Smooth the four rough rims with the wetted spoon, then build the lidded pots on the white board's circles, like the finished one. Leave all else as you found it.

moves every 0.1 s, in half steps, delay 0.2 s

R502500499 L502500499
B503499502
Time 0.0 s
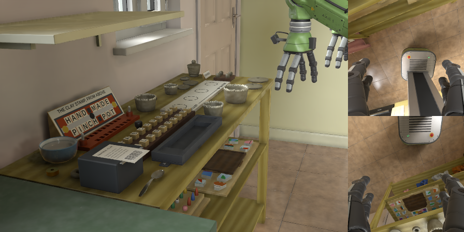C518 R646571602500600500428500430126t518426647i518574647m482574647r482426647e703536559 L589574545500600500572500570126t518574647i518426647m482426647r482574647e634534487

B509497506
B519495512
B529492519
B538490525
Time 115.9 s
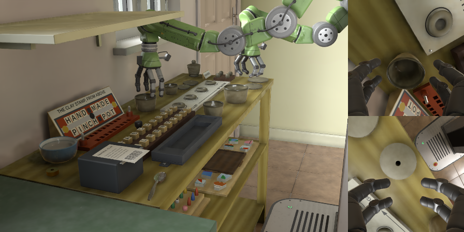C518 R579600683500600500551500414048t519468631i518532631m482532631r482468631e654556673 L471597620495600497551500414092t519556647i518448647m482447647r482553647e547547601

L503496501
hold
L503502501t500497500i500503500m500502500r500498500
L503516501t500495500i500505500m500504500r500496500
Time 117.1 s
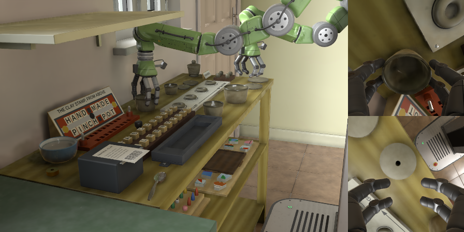C518 R579600683500600500551500414048t519468631i518532631m482532631r482468631e654556673 L470604619495600497551500414078t519549647i518455647m482452647r482548647e547549601

Lt500497500i500505500m500505500r500496500
Lt500497500i500499500m500505500r500495500
Lt500496500i500499500m500505500r500500499
Lt500496500m500505500r500501500
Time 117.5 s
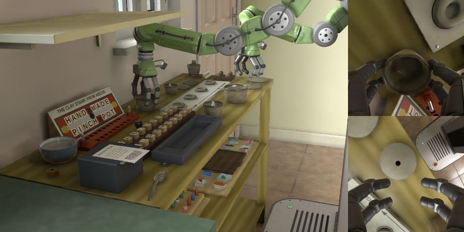C518 R579600683500600500551500414048t519468631i518532631m482532631r482468631e654556673 L470604620495600497551500414070t519545647i518459647m482458647r482544647e547549601

Lt500500499m500500499r500501500
L502490499t500496499i500507499m500506499r500492499
L503482501t500491499i500514498m500513498r500485498
L508472506t500487499i500518498m500519498r500481498
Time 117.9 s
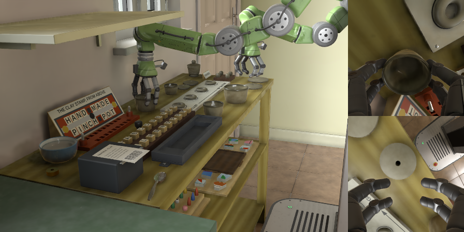C518 R579600683500600500551500414048t519468631i518532631m482532631r482468631e654556673 L470604619495600497551500414069t519544647i518458647m482459647r482545647e547549601

L517470514m500518497
L534474529i500517498
L550480547
L566484563
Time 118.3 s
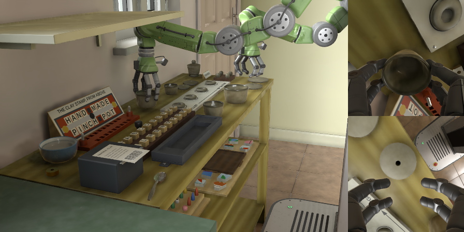C518 R579600683500600500551500414048t519468631i518532631m482532631r482468631e654556673 L472600621494600497551501414065t519541646i518461646m482461646r482542646e549549602

L577484573
L582486575
L582486577499500498500
L581488578
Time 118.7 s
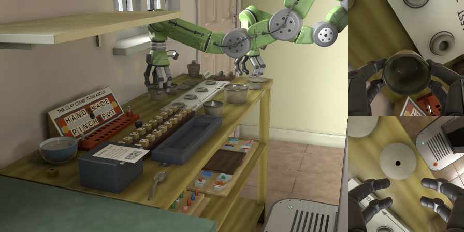C518 R579600683500600500551500414048t519468631i518532631m482532631r482468631e654556673 L486597635494600497551501414065t519541646i518461646m482461646r482542646e559554607

L581490578
L582494575
L582494577
L580496576
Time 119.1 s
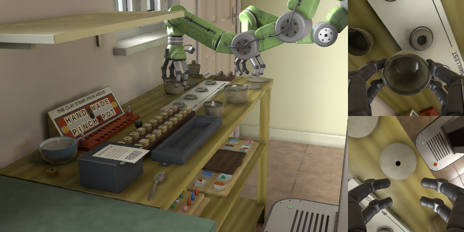C518 R579600683500600500551500414048t519468631i518532631m482532631r482468631e654556673 L502595651494600497551500414065t519541646i518461646m482461646r482542646e568556612

L576498571
L561498554
L543498539
L522498518
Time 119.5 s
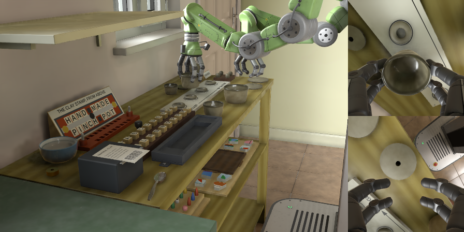C518 R579600683500600500551500414048t519468631i518532631m482532631r482468631e654556673 L516594664494600497551500414065t519541646i518461646m482461646r482542646e573557617

hold
L501498497
hold
L502498499
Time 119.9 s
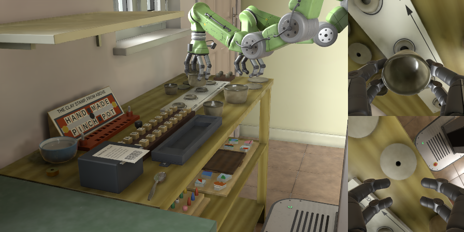C518 R579600683500600500551500414048t519468631i518532631m482532631r482468631e654556673 L522594670495600497551500414065t519541646i518461646m482461646r482542646e575557619

L511498507
L520500517
L523504520
L522508518
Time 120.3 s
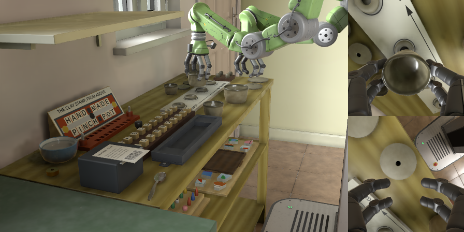C518 R579600683500600500551500414048t519468631i518532631m482532631r482468631e654556673 L523594671495600497551500414065t519541646i518461646m482461646r482542646e576557619

L514512510
L508514504
L504514499
L501510497
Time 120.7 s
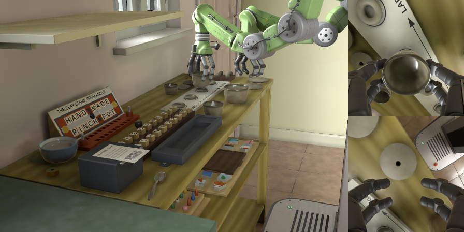C518 R579600683500600500551500414048t519468631i518532631m482532631r482468631e654556673 L527597674495600497551500414065t519541646i518461646m482461646r482542646e577559620

hold
hold
hold
L502502499t500495499i500509499m500509499r500491499
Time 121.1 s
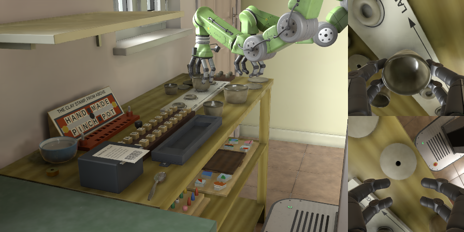C518 R579600683500600500551500414048t519468631i518532631m482532631r482468631e654556673 L527599674495600497551500414065t519541646i518461646m482461646r482542646e578559620

Lt500501500i500500501m500501500r500500501
Li500499500m500499500r500501500
Lt500501500i500498500m500498500r500501500
L501500497t500501500i500498500m500498500r500501500
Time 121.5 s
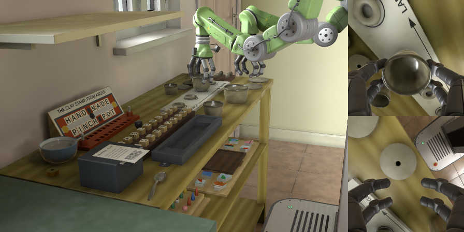C518 R579600683500600500551500414048t519468631i518532631m482532631r482468631e654556673 L527599674495600497551500414067t519543646i518460647m482460646r482543647e578559620

L501496497t500502500i500497500m500497500r500502500
L501490497t500508500i500491500m500489500r500508500
L502484499i500491500m500490500
L502470499m500493500r500505500
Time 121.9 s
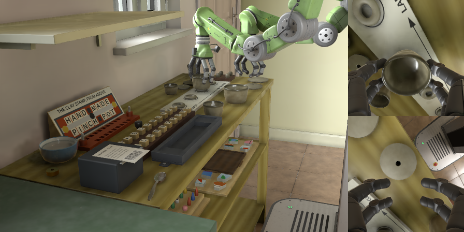C518 R579600683500600500551500414048t519468631i518532631m482532631r482468631e654556673 L527599674495600497551500414072t519545646i518457647m482457646r482545647e577559620

L500458500t499501500
L501456497
L501462497
L501470497
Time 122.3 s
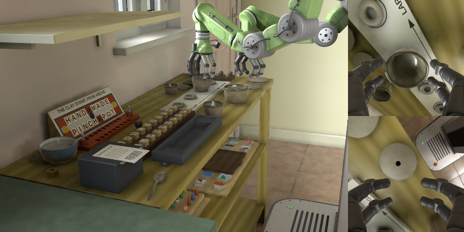C518 R579600683500600500551500414048t519468631i518532631m482532631r482468631e654556673 L527594674495600497551500414086t519551646i518449647m482449647r482551647e577557621

L502478499
L502488499
hold
hold
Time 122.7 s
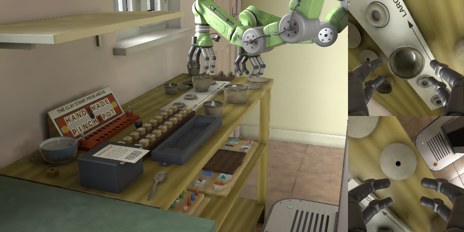C518 R579600683500600500551500414048t519468631i518532631m482532631r482468631e654556673 L527587674495600497551500414086t518551646i518449647m482449647r482551647e577552621

L483498499t500493500i500504500m500505500r500495500
L462500499e473488508
L437500501501500497500t500495500i500505500m500505500r500495500e456474514
L419504502503500495500i500505500m500505500r500495500e447466517
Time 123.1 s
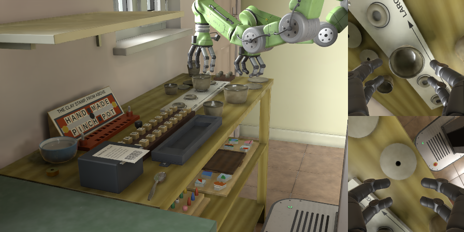C518 R579600683500600500551500414048t519468631i518532631m482532631r482468631e654556673 L524587674495600497551500414081t518548646i518451647m482451647r482549647e574551622

L409508503i500505500m500505500r500495500
L411516504503500497500t500499500
L421530503506500498500t500497500
L431542500t500497500i500506500m500506500r500494500
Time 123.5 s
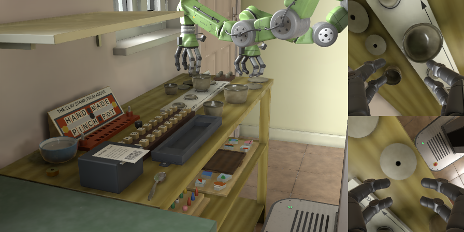C518 R579600683500600500551500414048t519468631i518532631m482532631r482468631e654556673 L508588675498600497551499414072t518545646i518456647m482457647r482543647e562544626

L449542499504500499500i500501500m500501500r500499500
L466530500m500499500r500501500
L485516498
L496504499
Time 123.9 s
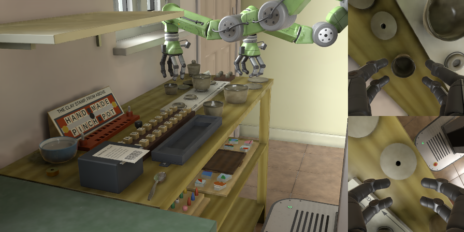C518 R579600683500600500551500414048t519468631i518532631m482532631r482468631e654556673 L495596676501600499551499414066t518542646i518460647m482460647r482540647e554540628

hold
hold
L503518497t500497500i500503500m500503500r500497500
L503536497t500495500i500505500m500505500r500495500
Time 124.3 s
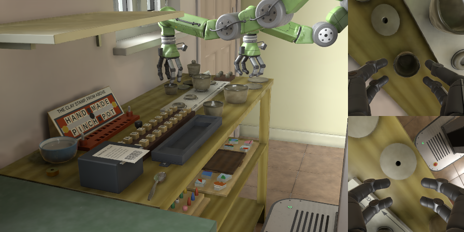C518 R579600683500600500551500414048t519468631i518532631m482532631r482468631e654556673 L493598676500600500551500414067t518542646i518459647m482458647r482542647e553540628

L503544497t500495500m500505500
L501536497t500495500i500505500m500505500r500495500
L501526497t500495500i500505500m500505500r500495500
L501514497t500495500i500505500m500505500r500495500
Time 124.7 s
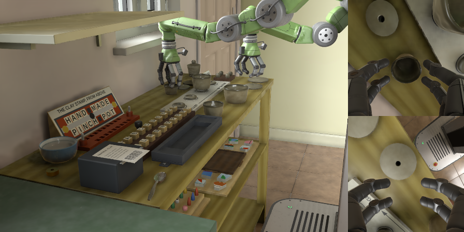C518 R579600683500600500551500414048t519468631i518532631m482532631r482468631e654556673 L493605676500600500551500414058t518537646i518463647m482462647r482538647e554542628

L502504499t500495500i500505500m500505500r500495500
Lt500495500i500505500m500505500r500495500
Lt500495500i500505500m500505500r500495500
L501500497t500495500i500505500m500505500r500495500
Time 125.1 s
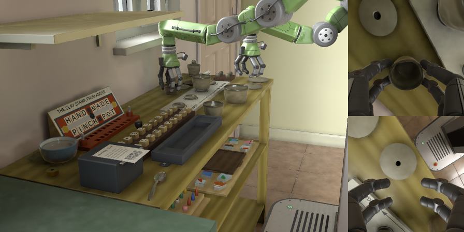C518 R579600683500600500551500414048t519468631i518532631m482532631r482468631e654556673 L493608676500600500551500414048t518532647i518468647m482467647r482533647e554543628

Lt501500500i500502500m500505500r500495500
L501498497t500501500i500500499m500500499r500495500
L503492497t500497499i500504499m500503499r500497499
L503484497t500492498i500511497m500510497r500491497
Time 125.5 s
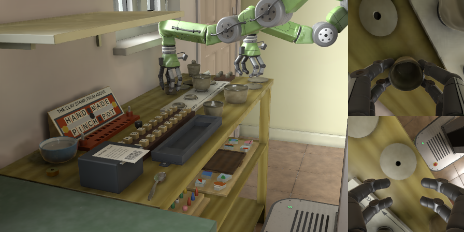C518 R579600683500600500551500414048t519468631i518532631m482532631r482468631e654556673 L493608676500600500551500414041t518528647i518471647m482472647r482528647e554543628

L503474489t500488497i500517496m500516496r500485495
L503470476t500488497i500519495m500518495r500483495
L509476447t500492498i500513497m500512497r500488497
L511480421t500491498i500514497m500513497r500487497
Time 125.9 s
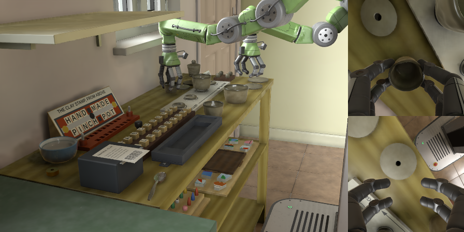C518 R579600683500600500551500414048t519468631i518532631m482532631r482468631e654556673 L494604675500600500551500414038t519526646i518473646m482473646r482526646e555544626

L514486404t500490497i500515496m500514496r500485496
L514486397t500488497i500517495m500516496r500483495
L516488395
L514488395
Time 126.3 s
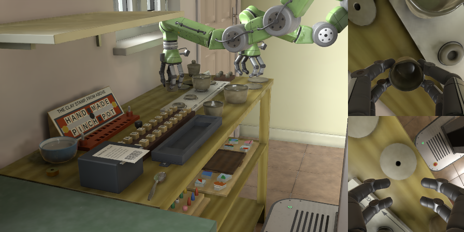C518 R579600683500600500551500414048t519468631i518532631m482532631r482468631e654556673 L496601659500600501551501414037t519526646i518473646m482474646r482526646e560553615

L514490395
L514490397
L514492397
L512494404
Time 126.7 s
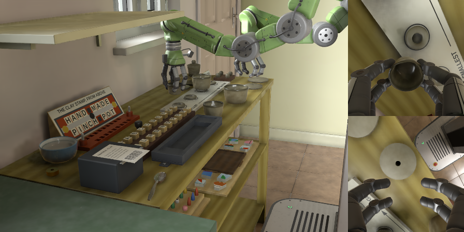C518 R579600683500600500551500414048t519468631i518532631m482532631r482468631e654556673 L499599637500600501551501414037t519526646i518473646m482474646r482526646e566558603

L510496424
L508498445
L504498472498500501500
hold
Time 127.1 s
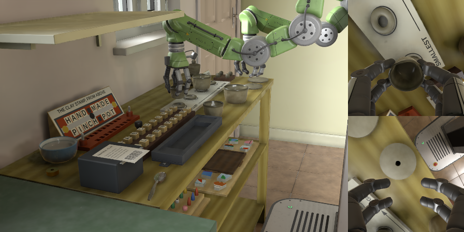C518 R579600683500600500551500414048t519468631i518532631m482532631r482468631e654556673 L501598620500600501551501414037t519526646i518473646m482474646r482526646e571559596

L502498499
hold
L502500499
L502508499
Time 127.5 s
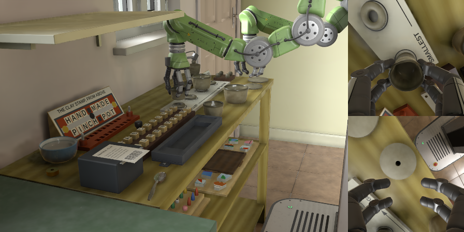C518 R579600683500600500551500414048t519468631i518532631m482532631r482468631e654556673 L501598617500600500551500414037t519526646i518473646m482474646r482526646e571559595

L503516501
L503520501
L502518499
L502512499
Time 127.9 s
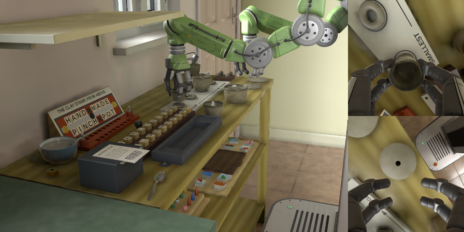C518 R579600683500600500551500414048t519468631i518532631m482532631r482468631e654556673 L501600618500600500551500414037t519526646i518473646m482474646r482526646e572561595

L502506499t499491497i501515495m501513496r501486496
Lt499493498i501513497m501511498r501489498
Li501512497m501511497r501489497
Li501512497m501511497r501489497
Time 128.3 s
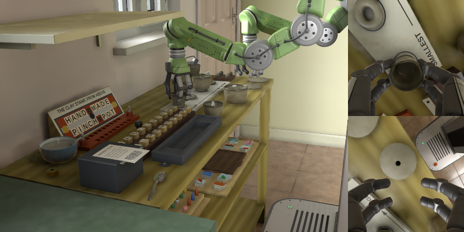C518 R579600683500600500551500414048t519468631i518532631m482532631r482468631e654556673 L501602618500600500551500414037t519526646i518473646m482474646r482526646e572561595

Lt500492498i501512497m501511497r501488497
L502502499t500494499i501509498m501508498r501491498
Lt500498500i500503500m500503500r500497500
Lt500501500i500499500m500499500r500501500
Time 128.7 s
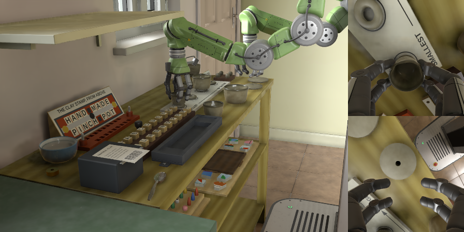C518 R579600683500600500551500414048t519468631i518532631m482532631r482468631e654556673 L501602618500600500551500414038t519527646i518473646m482473646r482526646e572562595

Lt500501500i500499500m500499500r500501500
Lt500502500i500498500m500498500r500502500
L502500499t500502500i500498500m500498500r500502500
L502498499t500506500i500494500m500494500r500507500
